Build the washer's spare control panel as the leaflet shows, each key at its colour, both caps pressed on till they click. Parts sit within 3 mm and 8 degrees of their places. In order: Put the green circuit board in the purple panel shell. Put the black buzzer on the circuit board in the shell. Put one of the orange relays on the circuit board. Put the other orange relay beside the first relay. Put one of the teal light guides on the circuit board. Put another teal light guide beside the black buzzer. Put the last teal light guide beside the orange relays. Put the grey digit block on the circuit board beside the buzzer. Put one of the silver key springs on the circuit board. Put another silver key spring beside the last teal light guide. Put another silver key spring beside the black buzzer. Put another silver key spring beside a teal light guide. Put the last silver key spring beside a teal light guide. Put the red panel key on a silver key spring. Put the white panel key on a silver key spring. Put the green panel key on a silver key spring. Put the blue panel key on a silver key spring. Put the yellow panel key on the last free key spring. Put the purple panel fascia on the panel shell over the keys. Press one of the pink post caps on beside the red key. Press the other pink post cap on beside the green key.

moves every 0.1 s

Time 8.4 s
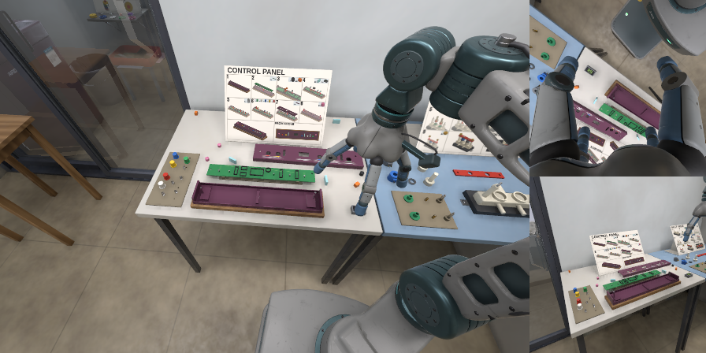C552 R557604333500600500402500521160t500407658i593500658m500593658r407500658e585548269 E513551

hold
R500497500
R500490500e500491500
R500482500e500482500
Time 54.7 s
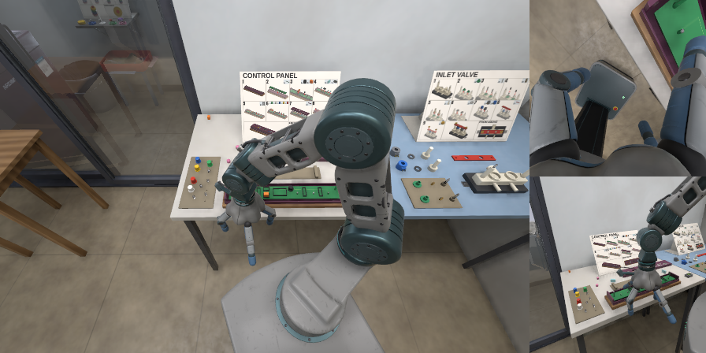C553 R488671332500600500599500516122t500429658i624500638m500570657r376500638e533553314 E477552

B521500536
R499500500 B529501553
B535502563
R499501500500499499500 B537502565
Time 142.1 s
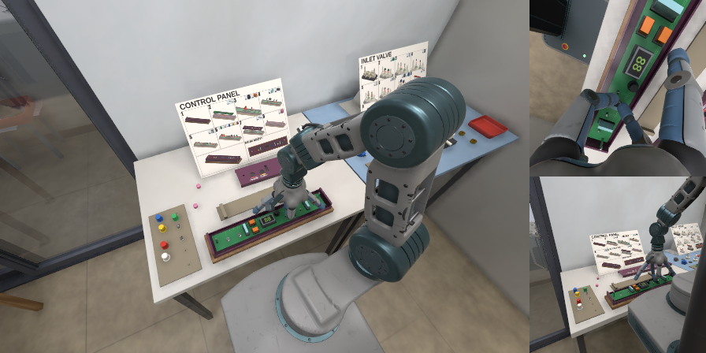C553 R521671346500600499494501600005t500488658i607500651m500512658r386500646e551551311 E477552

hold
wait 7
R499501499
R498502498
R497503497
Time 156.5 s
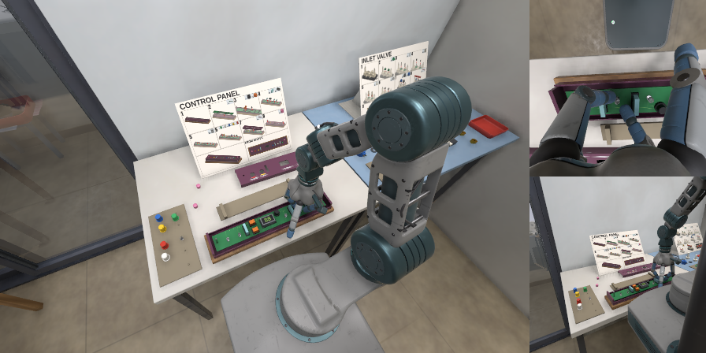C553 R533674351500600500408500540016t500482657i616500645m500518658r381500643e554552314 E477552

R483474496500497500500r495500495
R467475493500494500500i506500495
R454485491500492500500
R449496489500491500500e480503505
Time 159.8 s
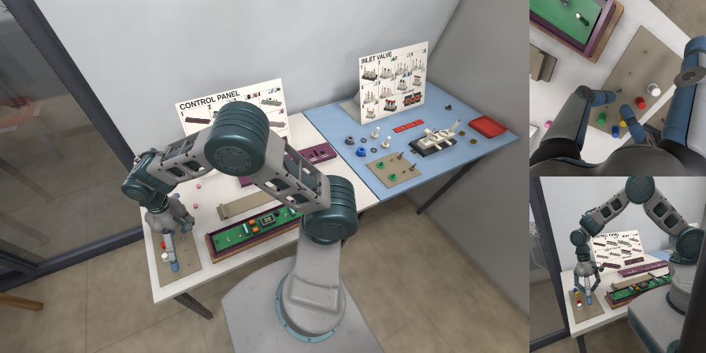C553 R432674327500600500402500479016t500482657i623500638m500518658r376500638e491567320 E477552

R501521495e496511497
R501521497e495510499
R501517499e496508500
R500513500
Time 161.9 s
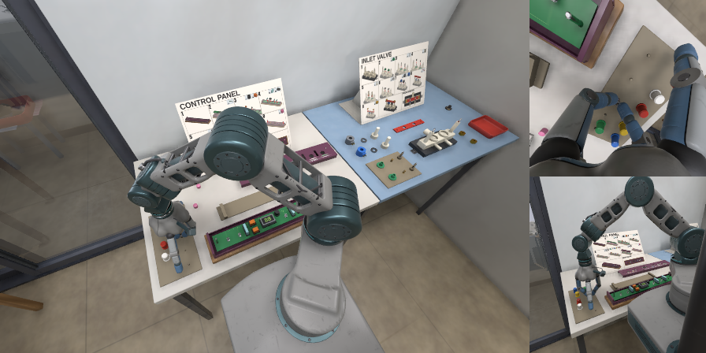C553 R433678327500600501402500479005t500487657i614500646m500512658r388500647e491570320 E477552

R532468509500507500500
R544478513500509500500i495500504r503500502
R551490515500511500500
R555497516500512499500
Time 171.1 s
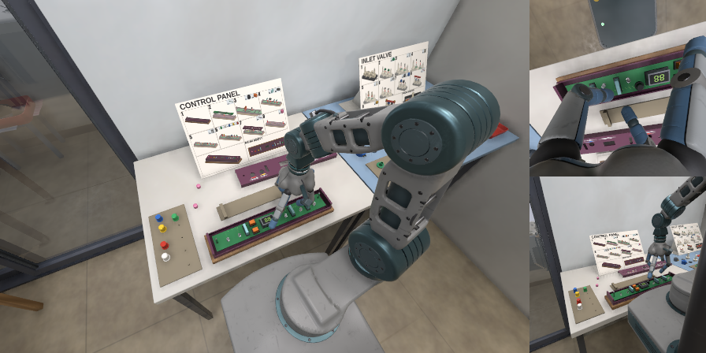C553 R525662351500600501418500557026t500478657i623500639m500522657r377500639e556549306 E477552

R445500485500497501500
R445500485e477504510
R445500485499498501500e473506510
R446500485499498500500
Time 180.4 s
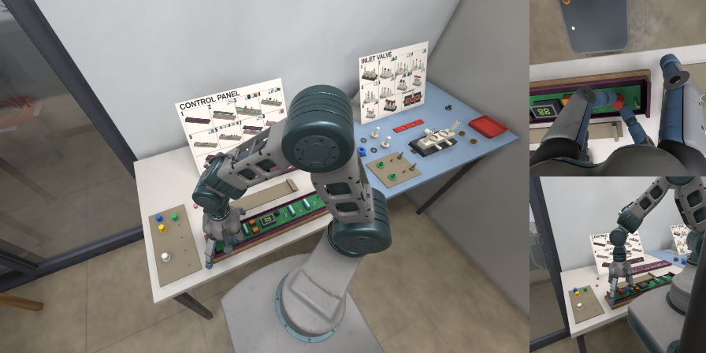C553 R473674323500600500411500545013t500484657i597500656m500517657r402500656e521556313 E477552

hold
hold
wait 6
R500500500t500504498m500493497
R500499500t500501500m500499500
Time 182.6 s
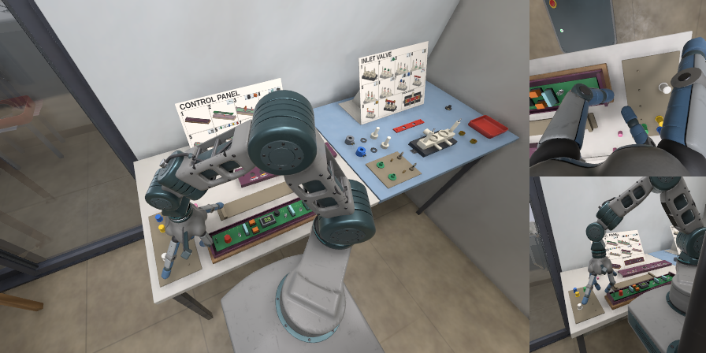C553 R451667318500600500413500549025t500478657i622500640m500522657r377500639e509559314 E477552

R445503488500503501500
R450503489500503501500e462518499
R457503490500503501500e467518498
R469504493
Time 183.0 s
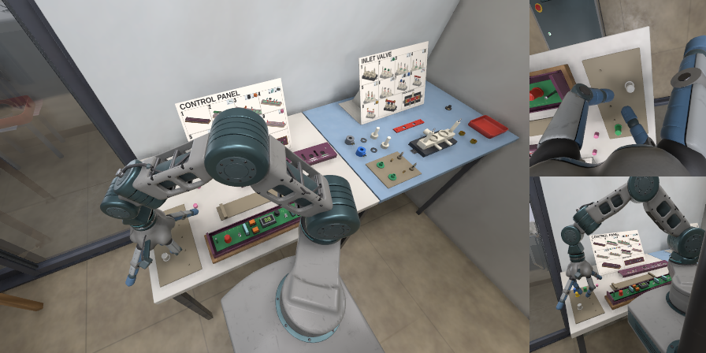C553 R430668313501600500415501553025t500478657i624500638m500522657r376500639e492566314 E477552

R480506496500501501500
R490506499
R497505499
hold
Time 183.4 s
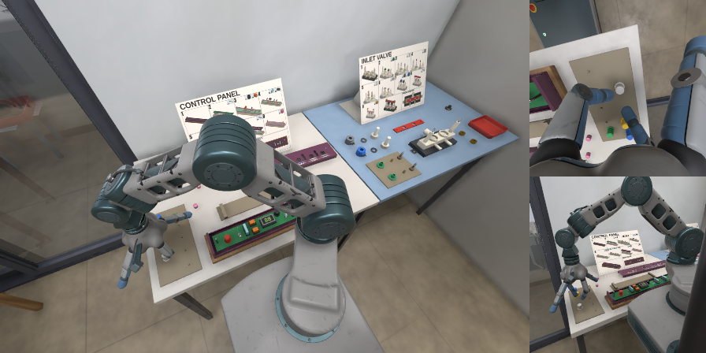C553 R424670312500600500416500554025t500478657i624500638m500522657r376500639e487569314 E477552

R501501500
hold
hold
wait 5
R498508497
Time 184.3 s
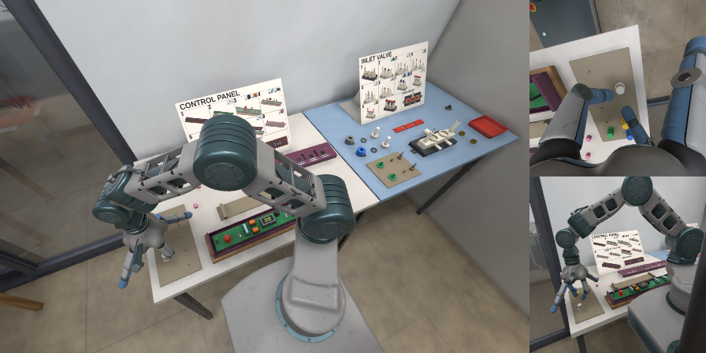C553 R424671312500600500416500554025t500478657i624500638m500522657r376500639e487569314 E477552

R496516495
R497520496
R499520498
R501517499
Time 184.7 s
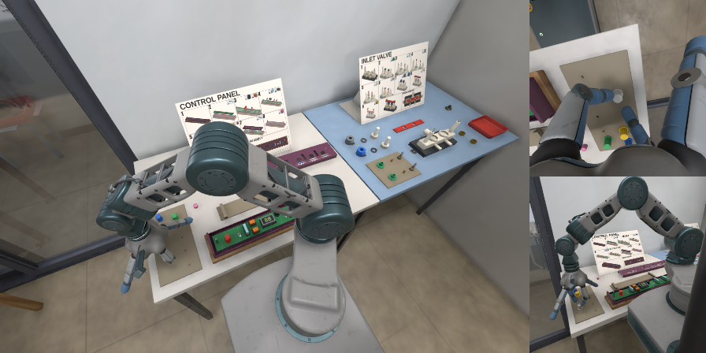C553 R423678311500600500416500554025t500478657i624500638m500522657r376500639e483573313 E477552

R500513500
R500507500
hold
hold
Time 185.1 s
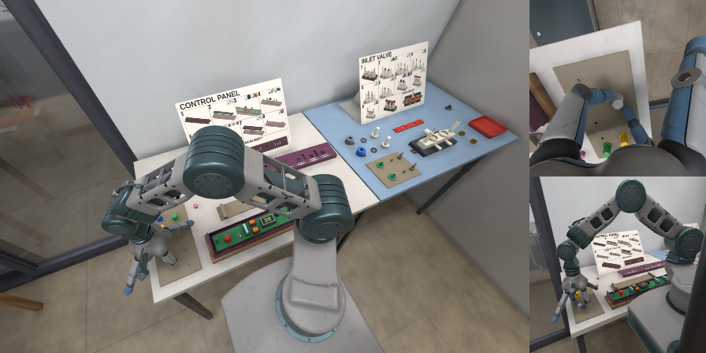C553 R423682311500600500416500554025t500478657i624500638m500522657r376500639e482574313 E477552

hold
Rt500504500m500496500
hold
Rt500504500m500496500
Rt500504500m500496500
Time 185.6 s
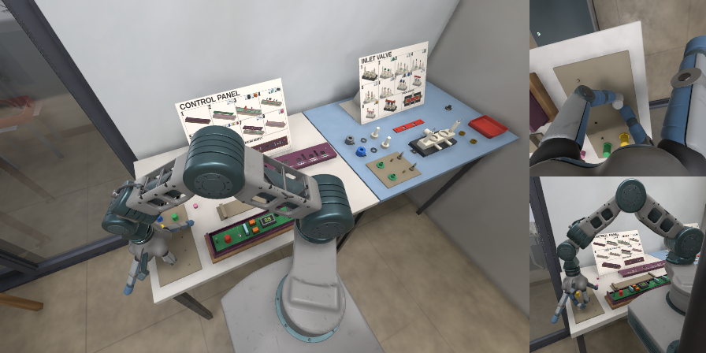C553 R423682311500600500416500554017t500482657i624500638m500518657r376500639e482574313 E477552

Rt500504500m500496500
Rt500501499m500497499
Rt500504497i498500502m500493496r502500501
Rt500506496i494500505m500488493r506500505
Ri493500506r507500506
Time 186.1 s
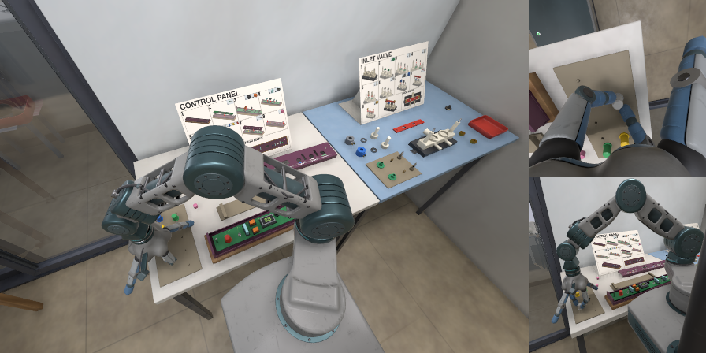C553 R423682311500600500416500554014t500483657i622500640m500517657r379500640e482574313 E477552

Rt500507497i493500506r507500505
Ri493500505m500490495r507500505
Ri493500505r507500505
Ri493500505r507500505
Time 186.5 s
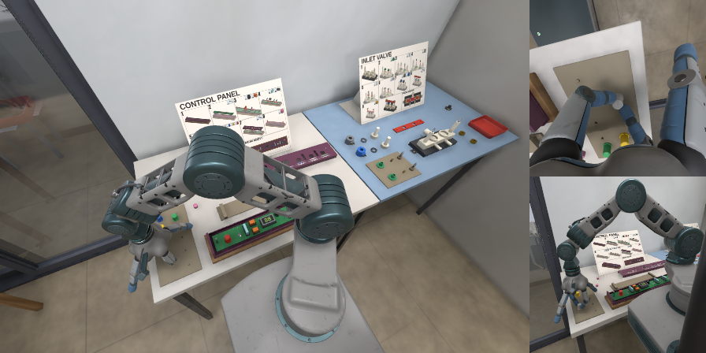C553 R423682311500600500416500554014t500483657i613500647m500516656r387500647e482574313 E477552

R500494500i493500505r507500505
R501483501i493500505r507500504
R507472503r507500504
R517464507i498500501r507500504
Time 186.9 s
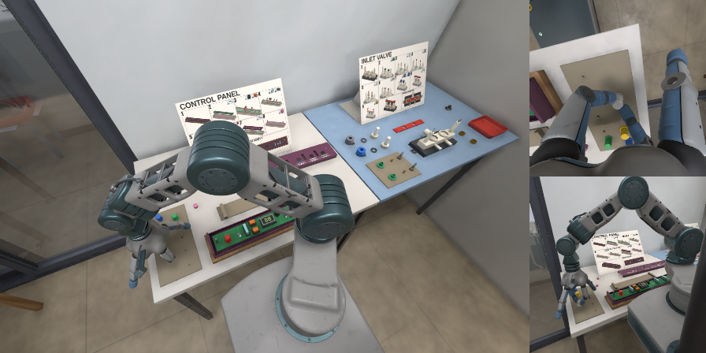C553 R424677311500600500416500554014t500483657i606500652m500516656r394500652e485571313 E477552

R530468512i502500498r507500503
R541479517e541482504
R547490520500501499500i499500501r503500501
R549496521i494500503
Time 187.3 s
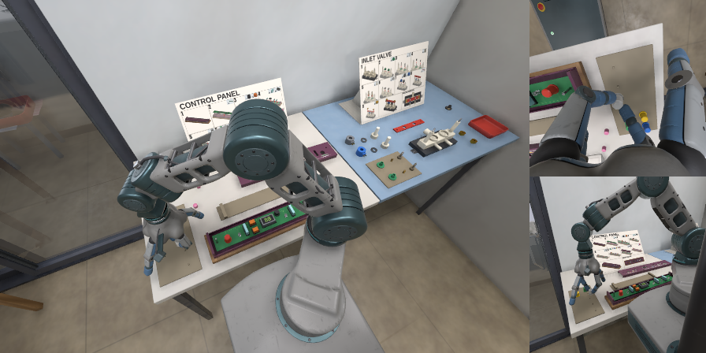C553 R440665318499600500416500555014t500483657i607500651m500516656r402500655e501562315 E477552

R550500521i495500503
R550501521500501500500i499500500
R550500521i498500501
R550499521500501499500
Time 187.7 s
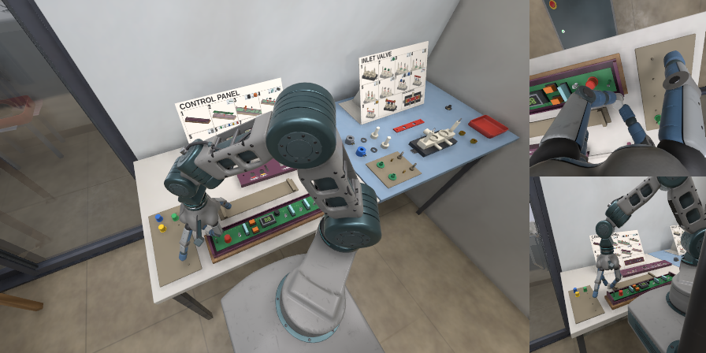C553 R458665326499600500417499556014t500483657i603500654m500516656r402500655e518556316 E477552

R549500521
R549500521500501499500
R550500521
R550500521
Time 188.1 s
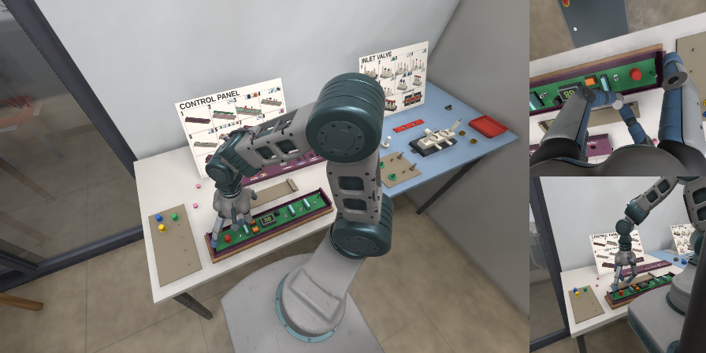C553 R482665336499600500417499556014t500483657i601500655m500516656r402500655e533552315 E477552

R550500521500501499500
R549500521
R549500521500501499500
R550500521
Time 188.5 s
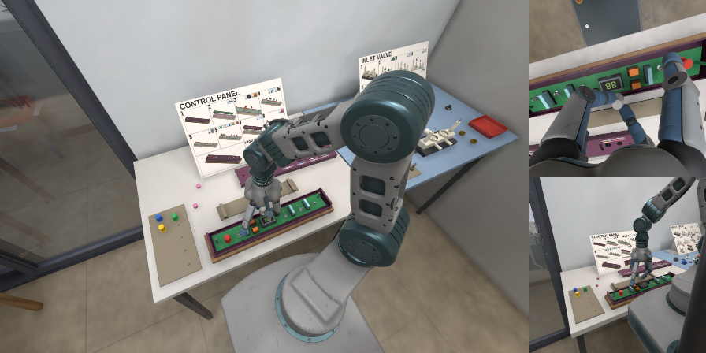C553 R503665345499600500418500557014t500483657i601500655m500516656r402500655e545550313 E477552

R550500521500501499500
R549499521
R546500519500501500500
R542501516
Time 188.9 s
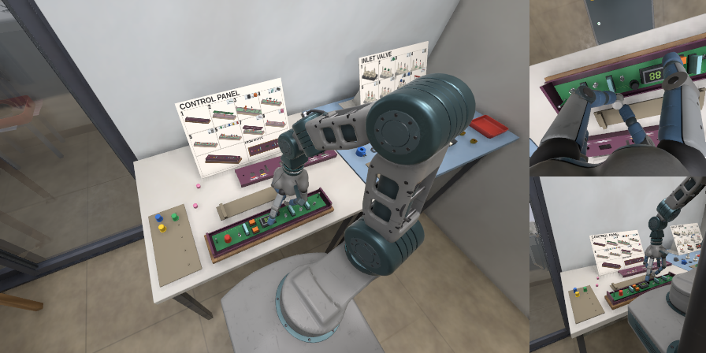C553 R524665353499600499418500558014t500483657i601500655m500516656r402500655e553550311 E477552

R532504509e511503497
R519508500501501499500
R509509495
R503506495
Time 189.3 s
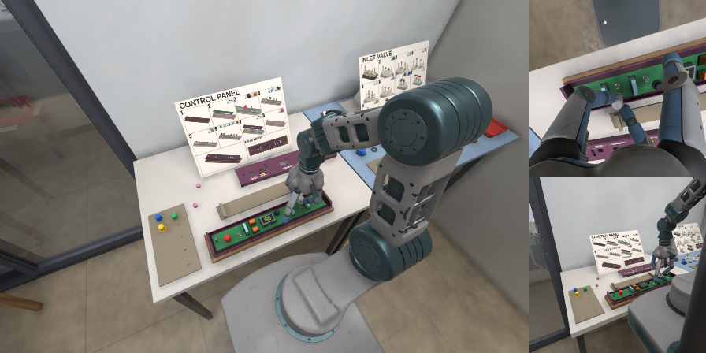C553 R533667355499600500419500558014t500483657i601500655m500516656r402500655e556550310 E477552

R501503497
hold
hold
hold
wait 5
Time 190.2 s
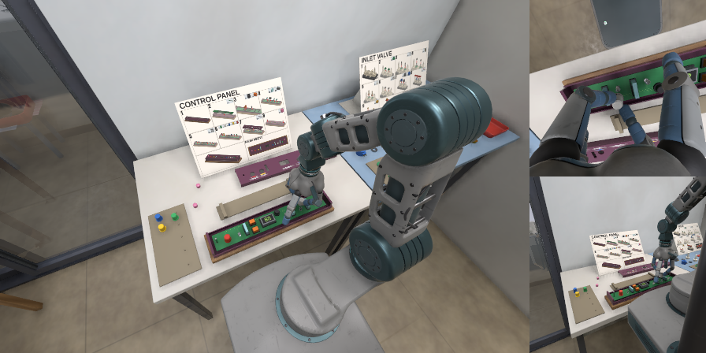C553 R534668354500600500419500559014t500483657i601500655m500516656r402500655e556550310 E477552

hold
R500501499
R500502496
R500502495
R501502495
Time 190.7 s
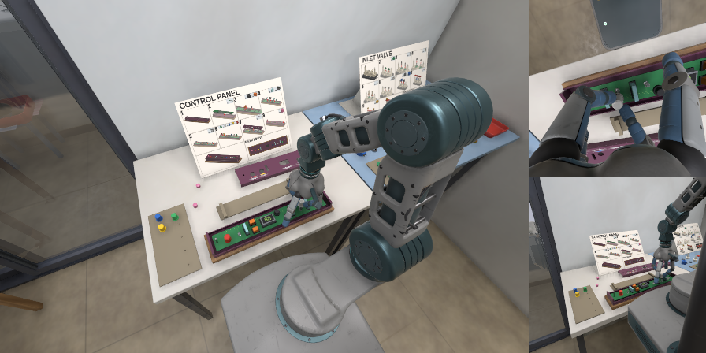C553 R534669352500600500419500559014t500483657i601500655m500516656r402500655e556550310 E477552

R501502495
R501503495
R500504497
R500506499
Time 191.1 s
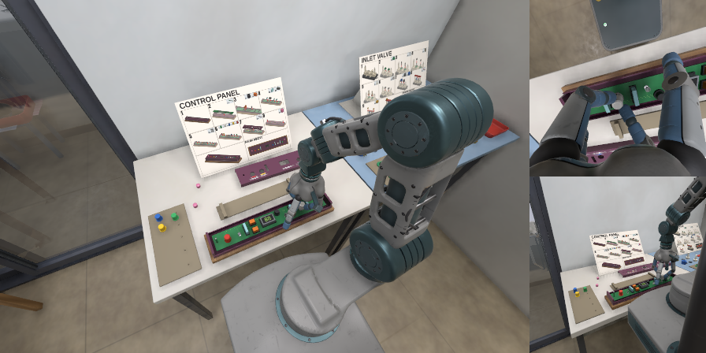C553 R534670351500600500419500559014t500483657i601500655m500516656r402500655e556550310 E477552

R500506500
R500506500
R500505500
R500506500
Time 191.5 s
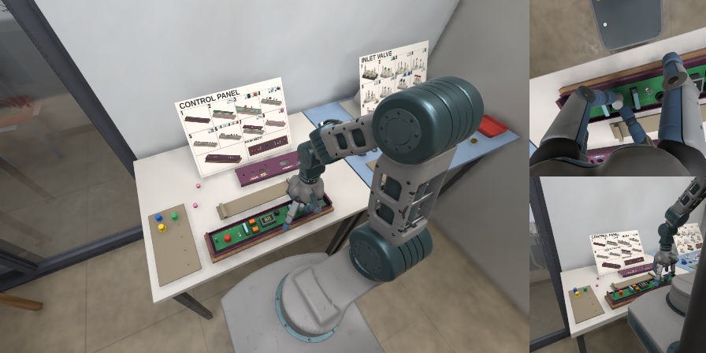C553 R534673351500600500419500559014t500483657i601500655m500516656r402500655e555550312 E477552

R500505500
hold
hold
Rt500505498i499500500m500494497
R500500501t500501499i499500500m500498499
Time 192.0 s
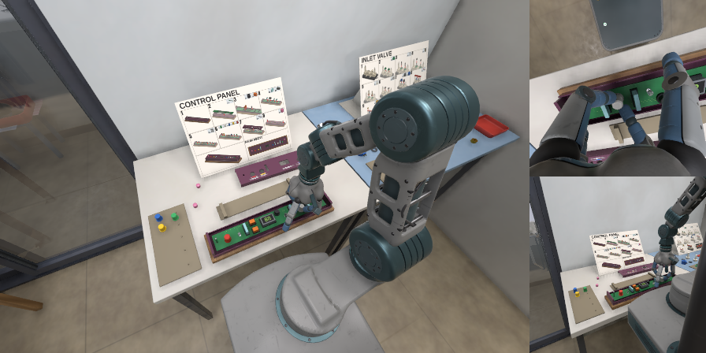C553 R534674351500600500419500559014t500483657i600500655m500517657r402500655e555551312 E477552

Rt500498500i501500500m500501500
Rt500497500i501500500m500503500
hold
hold
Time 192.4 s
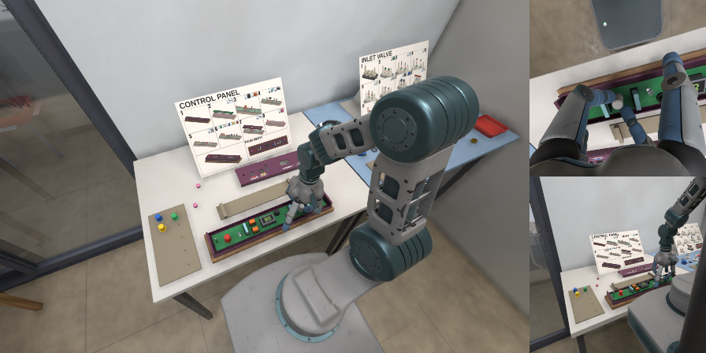C553 R534674351500600500419500559019t500481657i601500655m500519657r402500655e555551313 E477552

R494490499t500498500i509500494r489500494
R485482499500499500500i516500489m500502501r482500490
R468485499500497500500t500498501i517500488
R453494499499496500500i513500490r487500491
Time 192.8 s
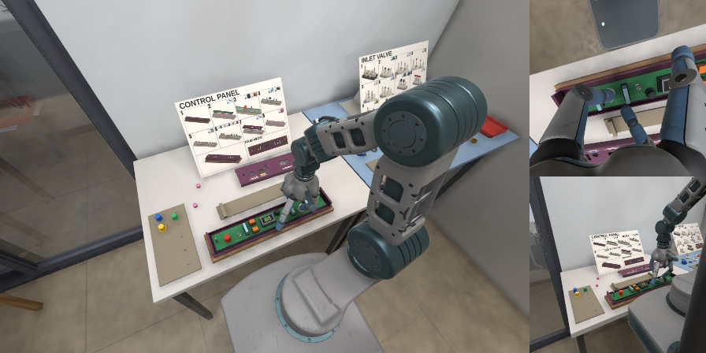C553 R527668351500600500418500557023t500479657i614500646m500521657r387500648e554550311 E477552

R445499500499496500500i509500493r490500492
R444500499500496500500i506500495r492500493e471506514
R444499498500496500500i504500497e470507512
R444499497500497501500r497500497
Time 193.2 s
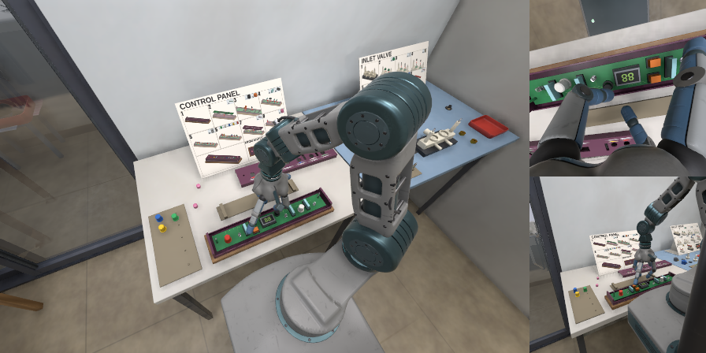C553 R507669350500600500415500553024t500478658i622500639m500521658r378500640e542552316 E477552

R443500499500496501500
R443500499500496501500
R444499499500496500500
R444499499500496500500
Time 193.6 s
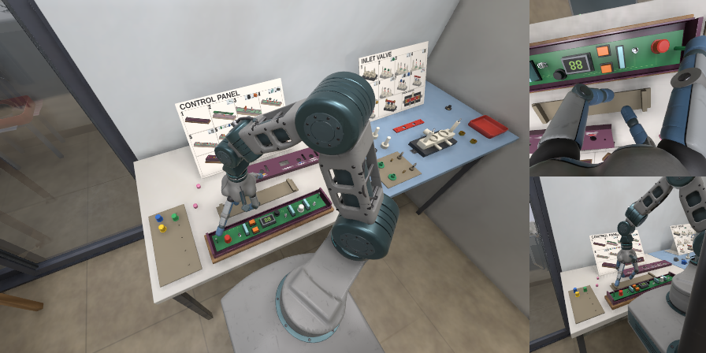C553 R480669349501600499412501548024t500478658i624500638m500521658r376500638e527556323 E477552

R443499499500496501500
R444499498501496501500
R444499498501496501500e463516506
R444500499500496501500
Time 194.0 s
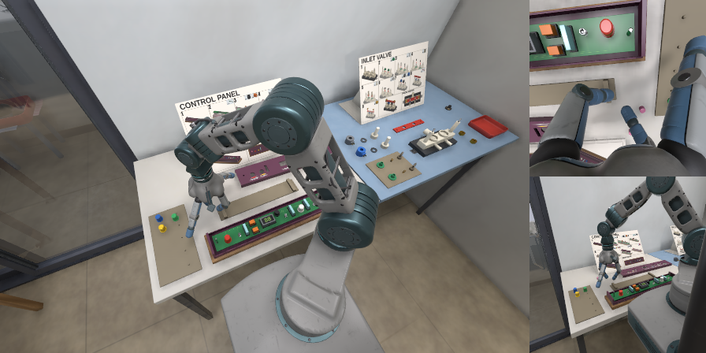C553 R456668349500600500410501543024t500478658i624500638m500521658r376500638e510561326 E477552

R444500499500496501500
R444499499500496501500
R449499498501496501500
R457500499501497501500
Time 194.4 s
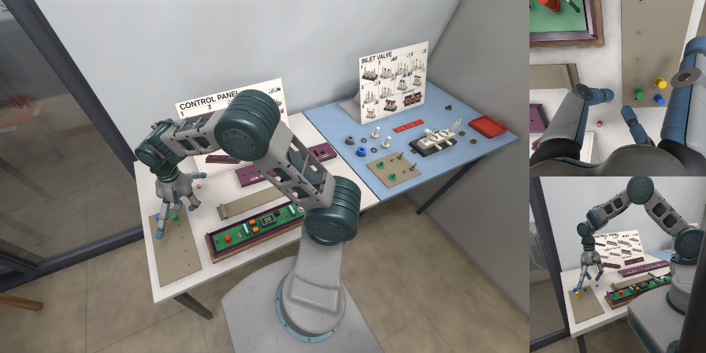C553 R433668348500600499407501537024t500478658i624500638m500521658r376500638e493568329 E477552

R469503499
R480506500500499500500
R490506500
R497504500
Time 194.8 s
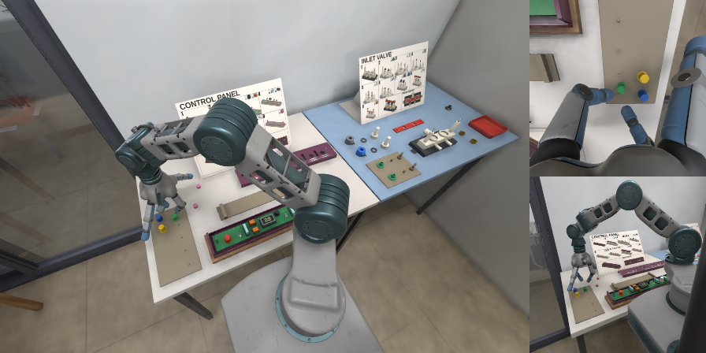C553 R423670348501600499407501536024t500478658i624500638m500521658r376500638e485572330 E477552

R500502500
hold
hold
hold
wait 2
